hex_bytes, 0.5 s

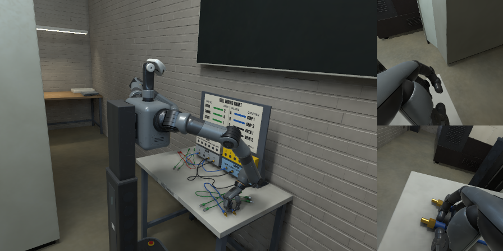R 287 804 1121, 7 95 -29, -96 -1 -28, 2, tips 17 31 108, 25 57 110, 6 44 75, -13 40 67. L -196 583 1831, -7 87 50, 81 -24 53, 8, tips 17 -29 107, 25 -64 108, 6 -43 74, -13 -40 67. Base. Camera 807, 2 27 96, 100 -6 0

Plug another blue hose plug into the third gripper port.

7FA7E680A8907F782CFF88238E27797FC7367648008027E57FF8007D4800800800800800800EA5800800800800800800800800800800800800800800800
